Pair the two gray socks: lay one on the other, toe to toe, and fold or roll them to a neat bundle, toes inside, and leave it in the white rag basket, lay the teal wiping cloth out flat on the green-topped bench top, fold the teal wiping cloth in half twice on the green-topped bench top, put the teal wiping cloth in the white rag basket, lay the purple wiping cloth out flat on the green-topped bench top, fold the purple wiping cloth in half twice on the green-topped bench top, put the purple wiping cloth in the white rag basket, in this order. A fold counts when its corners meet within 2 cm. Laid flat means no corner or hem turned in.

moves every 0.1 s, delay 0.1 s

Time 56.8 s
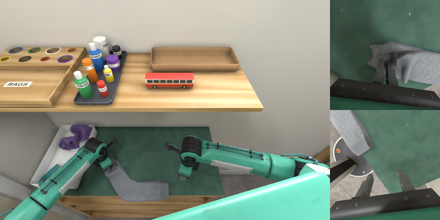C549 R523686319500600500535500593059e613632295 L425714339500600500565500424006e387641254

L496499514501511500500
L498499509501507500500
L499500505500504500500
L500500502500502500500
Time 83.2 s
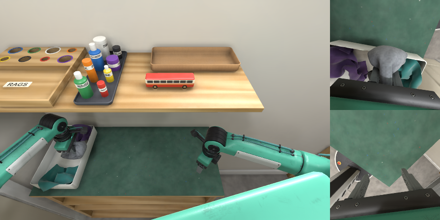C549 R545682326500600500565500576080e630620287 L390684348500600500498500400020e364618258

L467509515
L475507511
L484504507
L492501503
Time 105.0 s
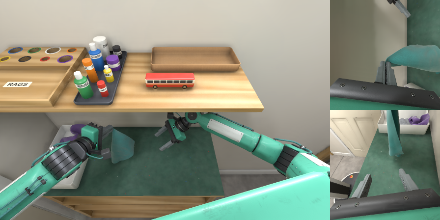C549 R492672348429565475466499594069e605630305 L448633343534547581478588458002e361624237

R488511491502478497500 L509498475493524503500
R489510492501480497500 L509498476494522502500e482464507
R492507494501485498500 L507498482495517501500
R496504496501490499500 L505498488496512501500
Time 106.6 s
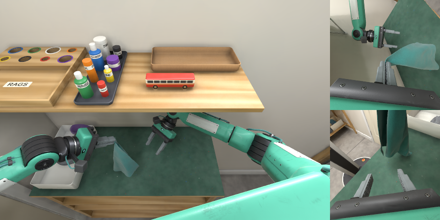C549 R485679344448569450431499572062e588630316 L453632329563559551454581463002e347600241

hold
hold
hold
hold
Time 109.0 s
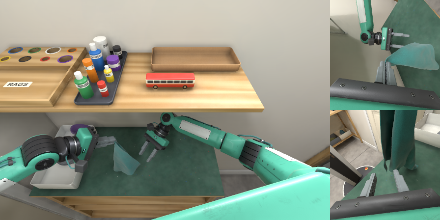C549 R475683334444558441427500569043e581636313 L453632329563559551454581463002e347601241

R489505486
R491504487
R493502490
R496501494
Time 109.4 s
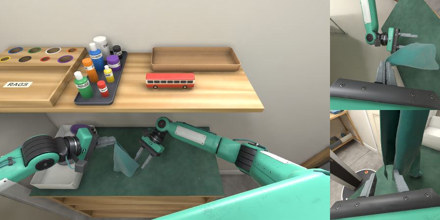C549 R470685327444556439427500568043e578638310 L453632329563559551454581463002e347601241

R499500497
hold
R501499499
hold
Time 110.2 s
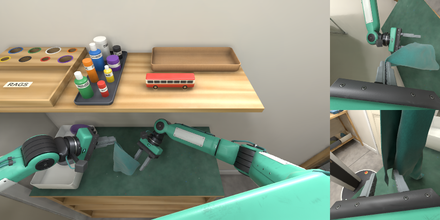C549 R468686326443556440427500568043e577639310 L453632329563559551454581463002e348601241

hold
hold
hold
hold
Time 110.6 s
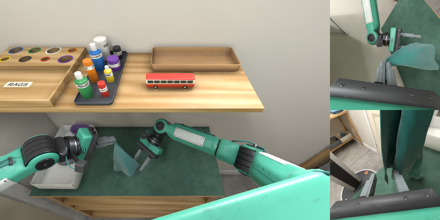C549 R468686326443556440427500568043e577639310 L453632329563559551454581463002e347601241

hold
R501499499500500500495
hold
hold
hold
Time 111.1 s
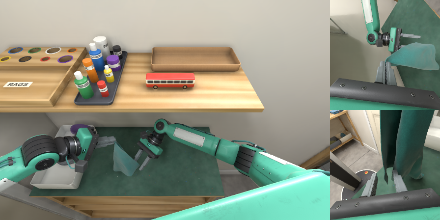C549 R468686326444556440427500568038e577639310 L453632329563559551454581463002e347601241

R501499499500500500477
hold
hold
hold
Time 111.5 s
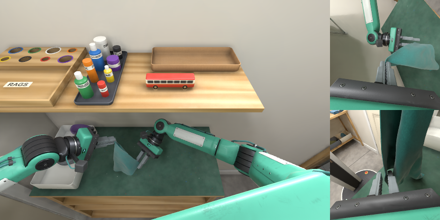C549 R468685326444556440427500568015e577639310 L453632329563559551454581463002e347601241

R501500499500500500486
hold
R501499499
hold
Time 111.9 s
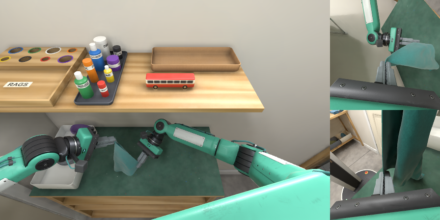C549 R468686326444556439427500568002e577639310 L453632329563559551454581463002e347601241

hold
hold
hold
hold
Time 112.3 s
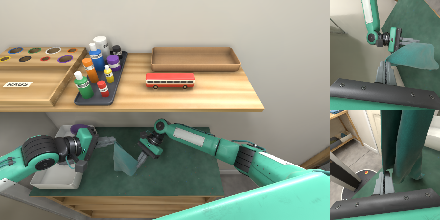C549 R468686326444556439427500568002e577639310 L453632329563559551454581463002e347601241

hold
hold
hold
hold
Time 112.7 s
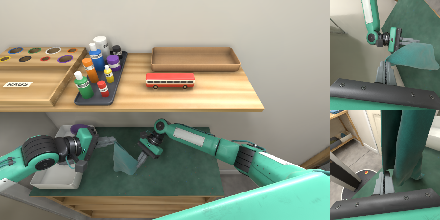C549 R468686326444556439427500568002e577639310 L453632329563559551454581463002e347601241

hold
hold
hold
hold
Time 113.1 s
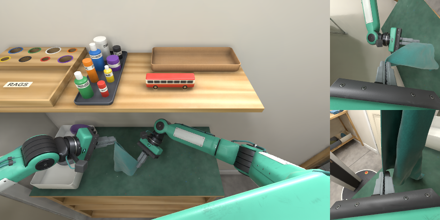C549 R468686326444556439427500568002e577639310 L453632329563559551454581463002e347601241

hold
hold
R502499500501500500500
R507495502504503499500 L501501502500497500500
R514490504507507497500 L500502506501494500500
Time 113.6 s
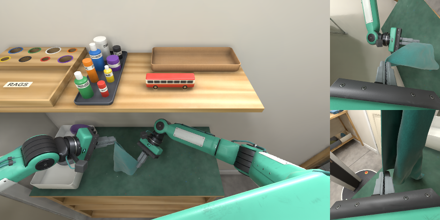C549 R468686326444557440427500568002e577639310 L453632329563559551454581463002e348601241

R525484508512512493500 L499505511501489500500
R533478513517516491500 L498507515501485499500
R536474517520518490500 L497508519501483499500
R534473519521519489500 L496508522501482500500
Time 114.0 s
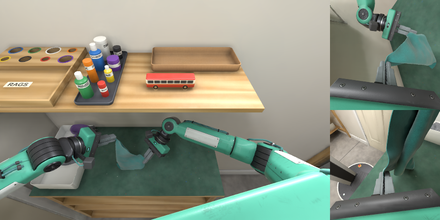C549 R478679330442571461439493579002e593634309 L452635335555558560462582457002e351607241

R527474524523520489500 L495509525501482500500
R520476529524520489500 L495509526501483500500
R516476533524519489500 L495509527500484501500
R515476535524519489500 L494509528499485501500
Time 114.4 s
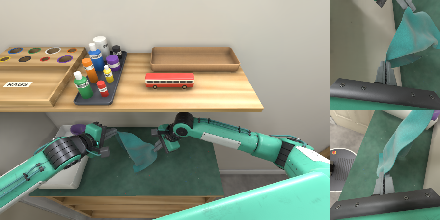C549 R490668341450587505461472588002e606626309 L450639346538557573475582449002e359620245

R514477536524520490500 L495509530499486501500
R512478537524520491500 L496509531499486501500
R510480541522520492500 L498509535499486501500
R508483545520520494500 L499509539499487501500
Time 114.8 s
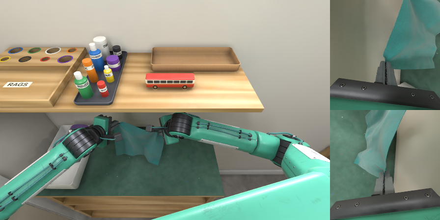C549 R497657357471583548481446582002e602626312 L448643359520559579486581443002e371629253

R507486546518519496500 L499509540498488501500
R505487542517517497500 L499509537497489500500
R504490531513513498500 L500506527498492500500
R503494519508508498500 L500503516499495501500
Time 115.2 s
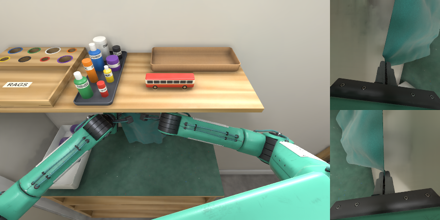C549 R500650376494567574497426567002e593628315 L447648377505561579496579439002e384633265

R501497509504504499500 L500500507
hold
hold
hold
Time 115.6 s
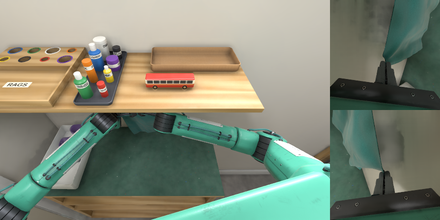C549 R501649382501561579501421561002e590629317 L448649382501562578498578438002e387634269

hold
hold
hold
L499499498
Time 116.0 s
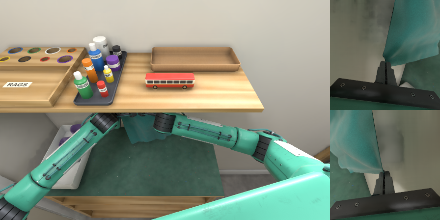C549 R501649382501561579501421561002e590629316 L448649382501562578498578438002e387634269

hold
hold
hold
hold
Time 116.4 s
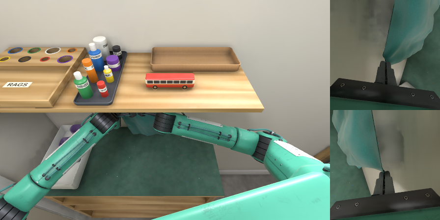C549 R501649382501561579501421561002e590629317 L447649382501562578498578438002e387634269

hold
L500499499
hold
hold
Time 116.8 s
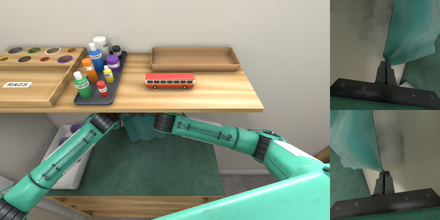C549 R501649382501561579501421561002e589629317 L447649382501562578498578438002e387633269

hold
hold
hold
hold
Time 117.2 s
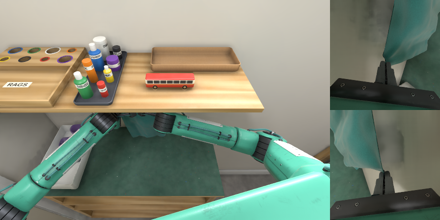C549 R501649382501561579501421561002e589629317 L447649382501562578498578438002e387633269

hold
hold
R500505494 L500505493
R500512489 L499513486
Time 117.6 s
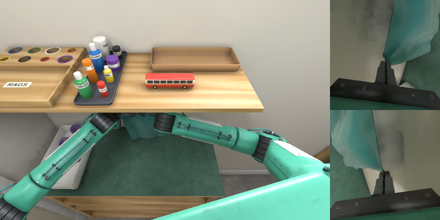C549 R501649382501561579501421561002e589629317 L447649382501562578498578438002e387633269

R499522480 L498522476
R499530472 L499529468
R500534466499500500500 L499534462499500500500
R500536463 L500535460
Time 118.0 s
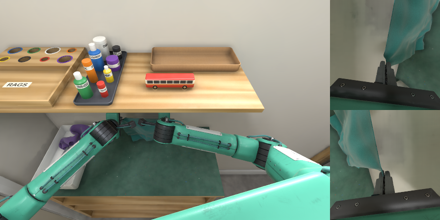C549 R500659374501561579501421561002e590633311 L446658372501562578498578438002e385637259

R500536463499501500500 L500536460499500500500
R501537464499501500500 L500536460498500500500
R501537464499500500500e501512481 L500536460
R501536463499500500500e501511482 L501536460
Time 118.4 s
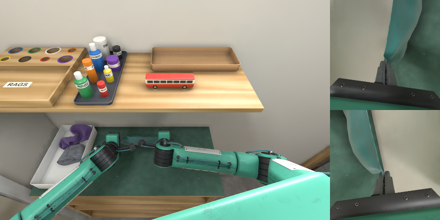C549 R500675358501563578501422563002e591640302 L446674356501564577498577436002e382642244

R501536463499500500500 L500537460499500500500
R501537462 L500537460
R501537462 L499536460
R501536463 L499536460
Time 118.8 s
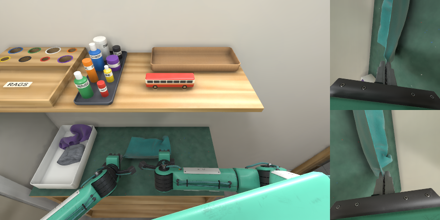C549 R500692342501564577501423564002e591646292 L446691339501565576499576435002e382644228

R501533464 L500533461
R501528465e496508483 L500528463
R501521468 L500520467
R501515472 L500514472
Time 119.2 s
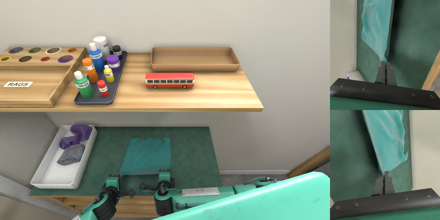C549 R500706327501564577501423564002e589650283 L445706322501565576499576435002e384645214

R501510479 L500509480
R501505487500500500518 L500505487500500500518
L500502493
R500500499
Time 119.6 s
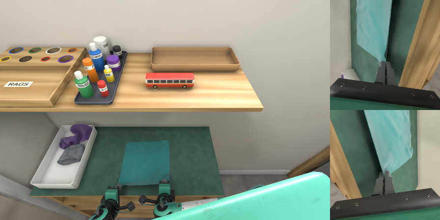C548 R500712318501564577501423564008e589652278 L445710313501565576499576435010e384644207

hold
hold
hold
R501498498
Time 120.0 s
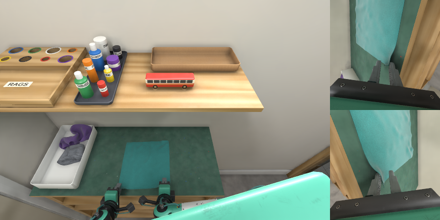C549 R500712317501564577501423564020e589652278 L444710313501565576499576435020e384644206

R501496494 L501496494
R501492489499500500500 L501491490499500500500
R501485488494500500500 L502484491494500500500
R501478492487500500500 L504478497488500500500
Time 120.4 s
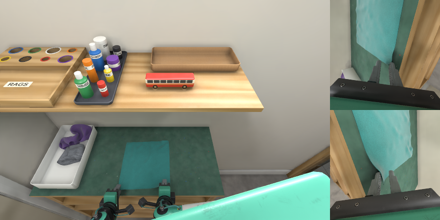C548 R500709314501565576501424565020e589652277 L445708310501566575499575434020e383643205

R501475507479500500500e507492518 L505475514479499500500
R501473521473500500503e504489529 L508474530472499500503
R500475532471500500500 L510475541471500500500
R500478538474499500506 L509479545473500500505
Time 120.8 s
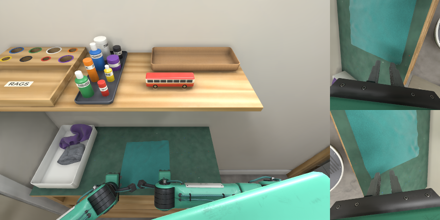C548 R500698319501587550502450587023e592649284 L447697318501587549499549413023e380643222

R499482544479499500500 L507483547478500500500
R499487547484500500506 L505487549483500500506
R499491550486500500500 L503490552486500500500
R499492552487500500506 L502492553488500500506
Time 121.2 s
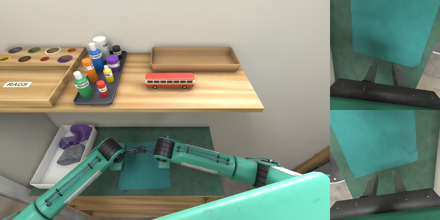C549 R500692339500598522501478598035e589644297 L450691338500598520498520402034e389643252

R498492551488500500500 L501493551489499500500
R498493546489500500500 L501493546489499500500
R499494533492500500500 L501494533492500500500
R500496520496500501500 L501496520496500500500
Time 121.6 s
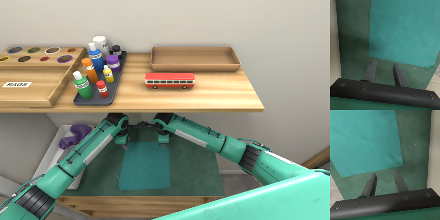C549 R499689360500600503501497600041e580638309 L452689360500600502498502400040e402637276

R500497509 L500497508498500501500
R499497501500500500500 L500497501
hold
R500500499
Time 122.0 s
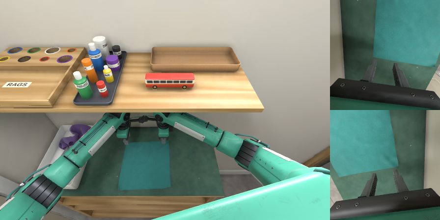C549 R499688364500600500501500600041e578636313 L452688364500600499498499400040e406634283

hold
hold
L500502491501503500500
L499506480500507500490
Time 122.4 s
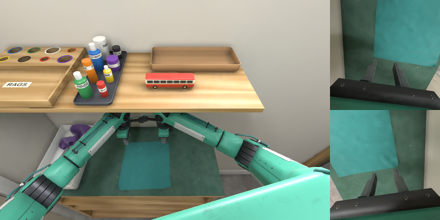C549 R500689364500600500501500600041e578636313 L452688363500600499498499400040e406634282

L499511465500512500500
L499514454500516499488
L499518446500519499500
L499519443500520500490
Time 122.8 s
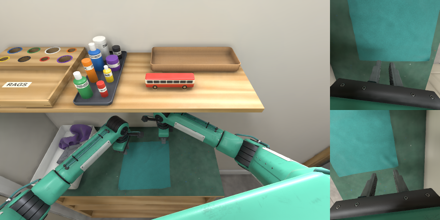C549 R500689364500600501501499600041e578636313 L451694347500600500478500403020e398638273

L499520442499520500500
L499520444499520500497
L498521452500517500500
L496522461500513499500
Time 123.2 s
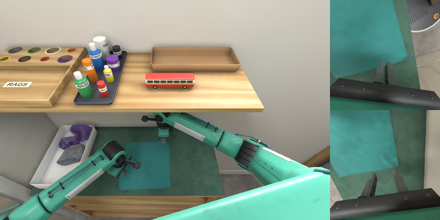C549 R500689364500600501501499600041e578636313 L450703323499600500449500414005e387640257

L494521472499507499500
L493519482499503500500
L492515487
L492510490
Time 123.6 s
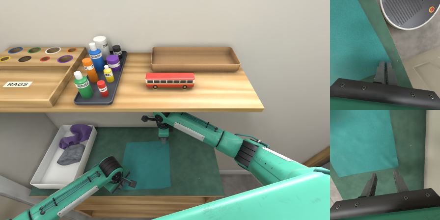C549 R500689364500600501501499600041e578636313 L447712312500600499441499419005e382640248

L493507492
L495504494500500500497
L497501495
L498497497
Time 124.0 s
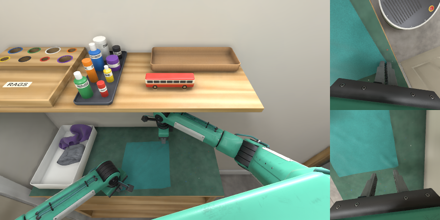C549 R499689364500600501501499600041e578636313 L444714310500600500441500419000e380640245

L500486502500498500507
L502475510500496500512
L504472523500492500500
L507473536500487501509
